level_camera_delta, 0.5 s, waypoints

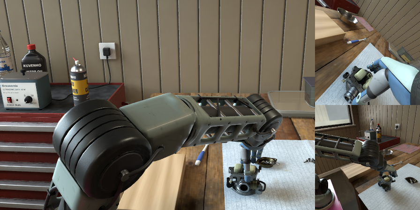R 212 494 879, 1 100 0, 14 0 99, 80, tips 12 -7 104, 18 86 105, 3 86 105, -11 86 102, -24 84 88. Camera 561, -2 33 94, 100 5 0

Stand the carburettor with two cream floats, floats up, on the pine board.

R502500500500500500464t500509500i500486500m500492500r500485500l500488504
